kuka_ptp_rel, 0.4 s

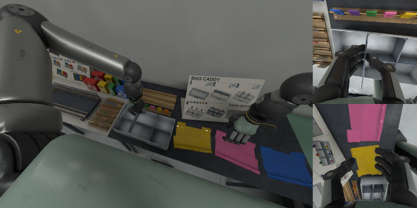R joints 123 54 -126 132 -72 8 -17, 400 -265 932, 0 0 -100, -100 0 0, 50, tips 0 -35 145, 23 33 146, 0 33 146, -23 33 146. L joints 112 41 -126 132 -69 -6 -96, 407 227 876, 8 10 -99, -2 -99 -10, 0, tips 0 9 144, 23 -6 146, 0 -6 146, -23 -6 146. Torso joints 707. Base. Head 17 54. Camera 124 21 1423, 55 17 -82, 29 -96 0

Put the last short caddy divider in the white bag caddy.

R: PTP_REL {A1 -0.14, A2 -0.04, A3 -0.06, A4 -0.07, A5 0.09, A6 -0.14, A7 -0.04}
R: GRIP(49.8)
L: PTP_REL {A1 -1.07, A2 -0.20, A3 -0.56, A4 -0.88, A5 0.63, A6 0.01, A7 -0.78}
SET_torso({t1 1.0})
